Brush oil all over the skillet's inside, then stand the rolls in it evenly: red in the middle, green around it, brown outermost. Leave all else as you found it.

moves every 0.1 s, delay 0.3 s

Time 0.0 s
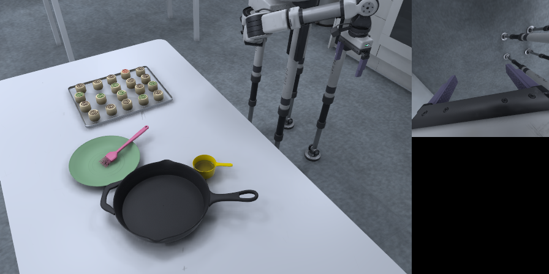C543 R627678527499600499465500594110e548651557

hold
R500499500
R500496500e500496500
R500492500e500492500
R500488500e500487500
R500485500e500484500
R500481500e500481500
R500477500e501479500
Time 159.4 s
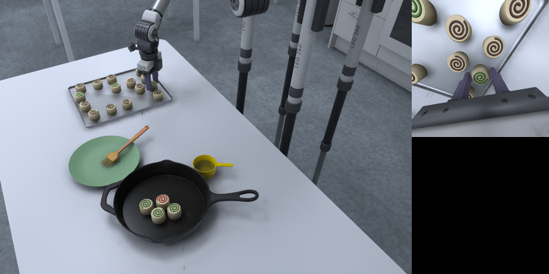C543 R447709542500600500536500593043e490604608

hold
hold
hold
hold
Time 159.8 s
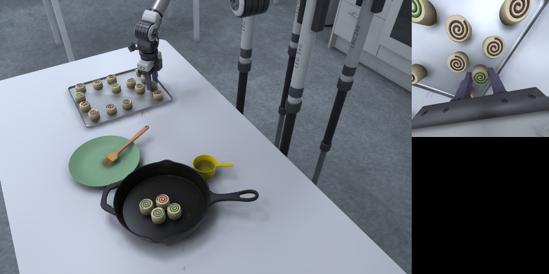C543 R447709542500600500536500593036e490604608

hold
hold
hold
R500499500
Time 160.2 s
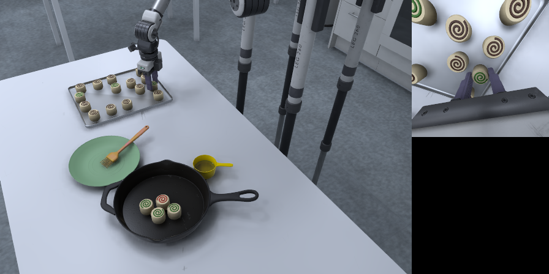C543 R447709542500600500536500593036e490604608

R500497500
R500493500
R500486500
R500472498500501500500
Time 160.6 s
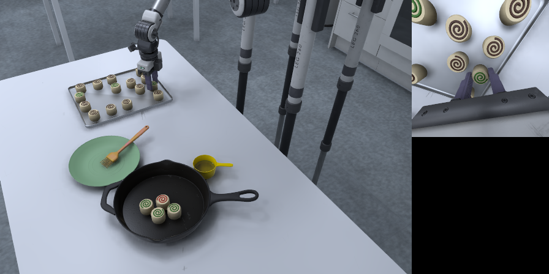C543 R447709542500600500536500593036e490604608

R500454494500502500500
R500454479500507500500
R499473457500515500500
R500492440500520499500
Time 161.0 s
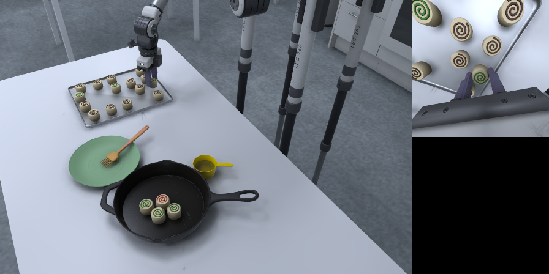C543 R447703542500600500536500593036e491599608

R503499434500522499500e449514467
R507499435499523500500e453513464
R512499435499523501500e455512459
R515500436500523500500e456510454
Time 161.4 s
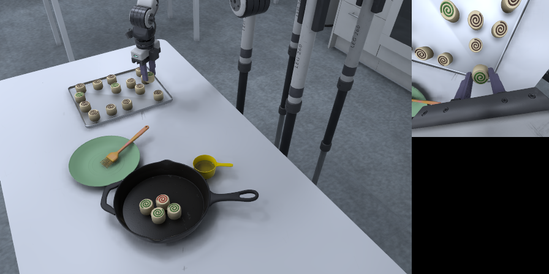C543 R446690527500600501552500586036e483593601

R517500436500523500500e459512451
R517499437500523500500
R518499437500523500500
R519499437499523500500
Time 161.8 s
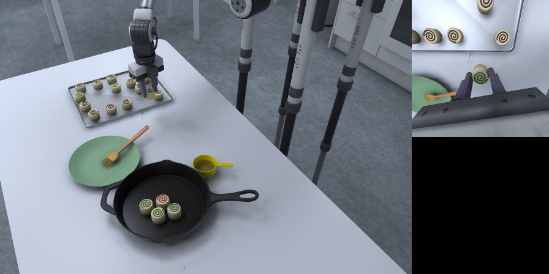C543 R451690501500600500576500565036e464598585

R520500437499523500500
R519499437500523500500
R519499437500523500500
R519499438500523500500e491513435
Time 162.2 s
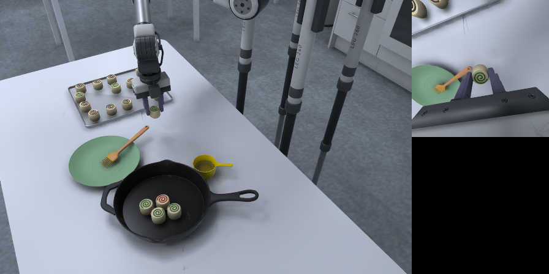C543 R458690476500600500593500538036e450602561

R519499438499523501500
R519499437499522500500
R519499437499522500500
R519499437500523500500
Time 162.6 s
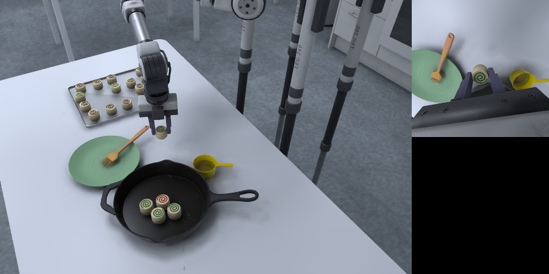C543 R466690450500600501600500507036e444606535

R519499437500523501500
R517505443499521500500
R515515452499517500500
R509520468499512500500
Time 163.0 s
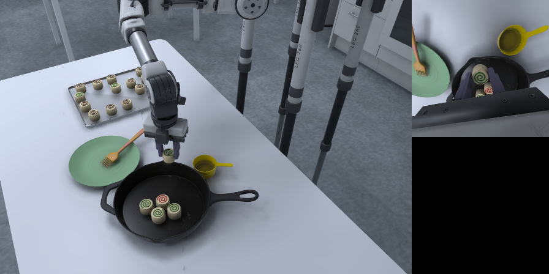C543 R474689425500600501597500475036e445610509

R504515484
R499508497
R499503501
hold
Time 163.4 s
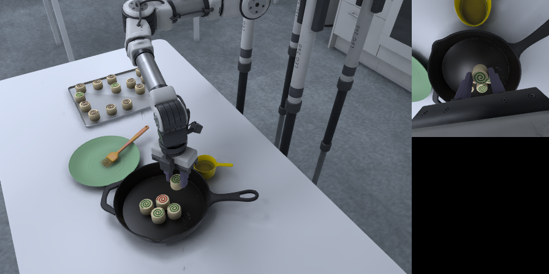C543 R480694405500600501588500452036e452614489

hold
hold
R500509501
R500519501
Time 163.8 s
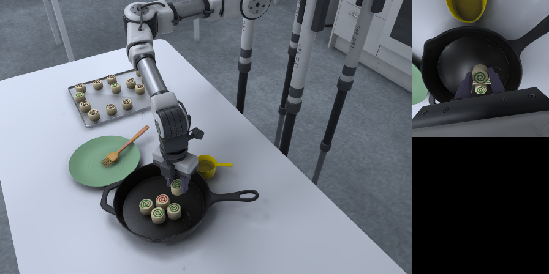C543 R480696404500600500587500451036e453616488

R500526501
R500526500
R500520500
R500514500
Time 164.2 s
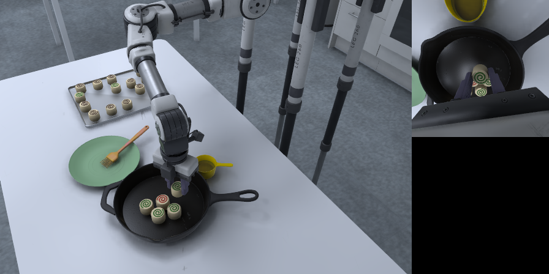C543 R480700405500600500587500451036e453618488

hold
R500502500
hold
hold
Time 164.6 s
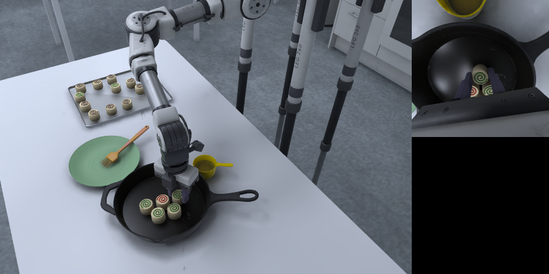C543 R480708405500600500587500451036e453622487

R500500500500500500508
hold
hold
hold
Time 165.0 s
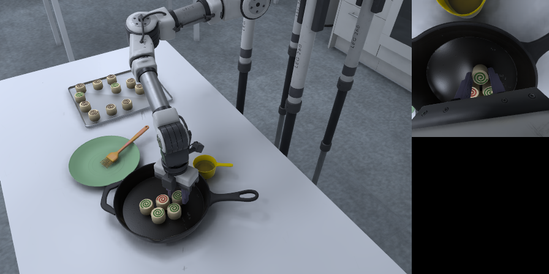C543 R480709405500600500587500452036e453622487

hold
hold
hold
hold
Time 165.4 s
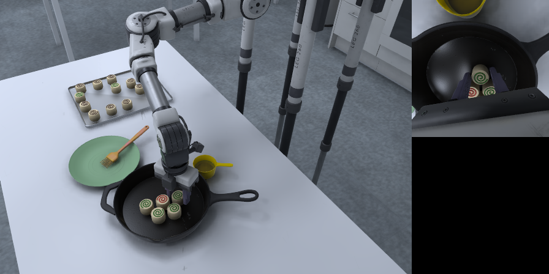C543 R480709405500600500587500452044e453622487

R500499500
R500498500
R500485501
R499464502
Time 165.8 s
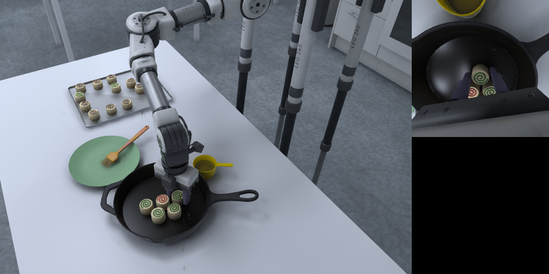C543 R480709405500600500587500452044e453622487

R492456514500499500500
R482467535500498500500
R473485553501497500500
R469495561501497500500e481494562
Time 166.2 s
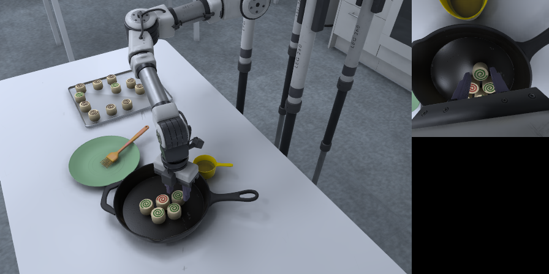C543 R480702405500600500588500452044e453619488

R468500563501497500500e485495566
R467501563500497500500
R467501563500496500500
R468501563501496500500
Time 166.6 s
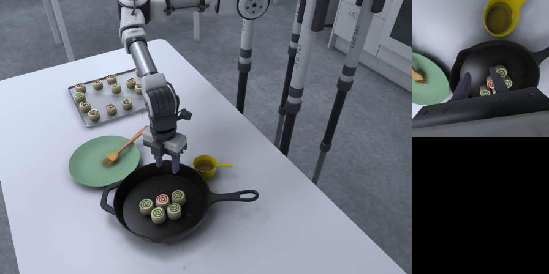C543 R470693423499600500589500455044e446612507

R468500562501496500500
R468500562501497500500
R468500563500497499500
R468500563500497500500
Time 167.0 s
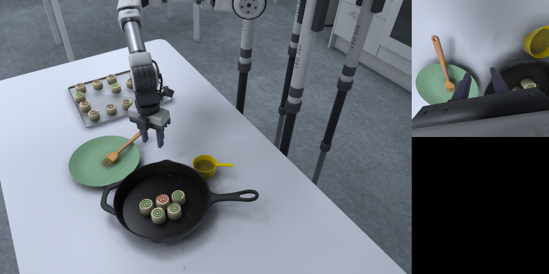C543 R457694448499600500591500459044e443609535

R468500562500497500500
R468501562501496500500
R467500562501496500500
R467500562500497500500
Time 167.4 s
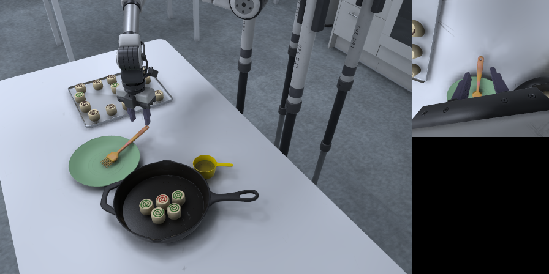C543 R444693474500600499593500463044e449605560

R468500562500497500500
R468500562500497500500
R468500562500496500500
R468500562500496500500
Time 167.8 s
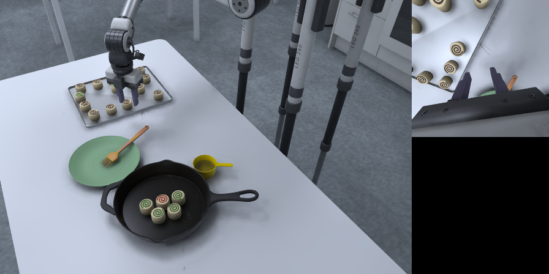C543 R431693499500600500595500468044e459603579

R470505558500497501500
R474514550500497501500
R482519535
R491515517501499500500
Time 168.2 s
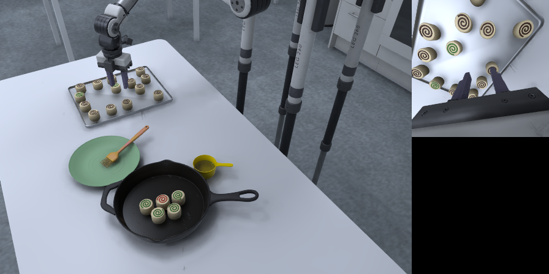C543 R418694524500600500596500473044e469602592

R497508504
hold
hold
hold
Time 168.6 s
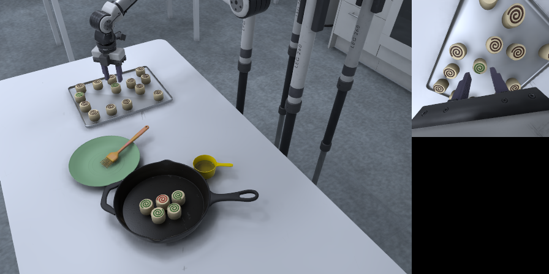C543 R410699539500600500597500476044e473606596

R500510499
R501520499e498514499
R501523499e497517499
R500517500
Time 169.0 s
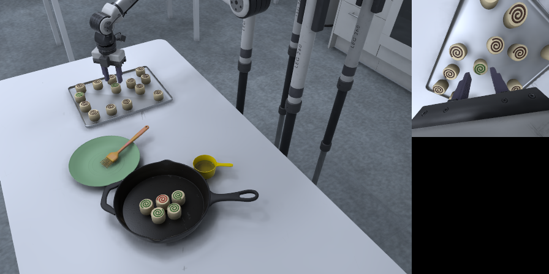C543 R410700539500600500597500476044e473607595

R499508500
hold
hold
hold
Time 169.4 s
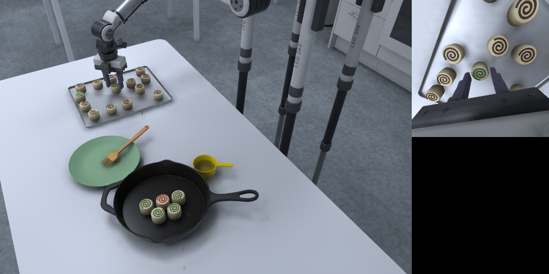C543 R410707538500600500597500476044e472611595

hold
R500500500500500500492
hold
hold
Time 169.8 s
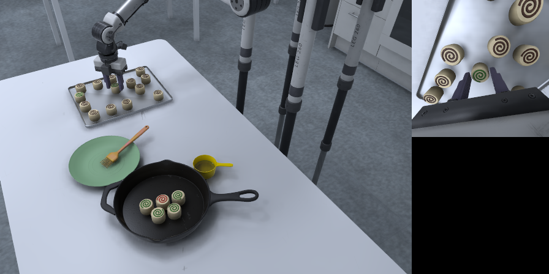C543 R410708538500600500597500476044e471612595

hold
hold
hold
hold
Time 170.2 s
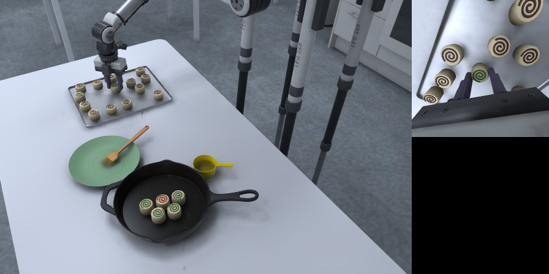C543 R410708538500600500597500476037e471612595

hold
hold
hold
hold
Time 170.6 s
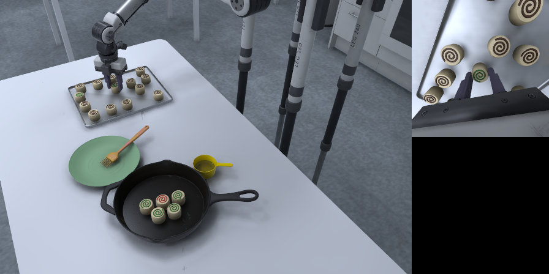C543 R410708538500600500597500476036e471612595

hold
R500499500
R500498500
R500493500
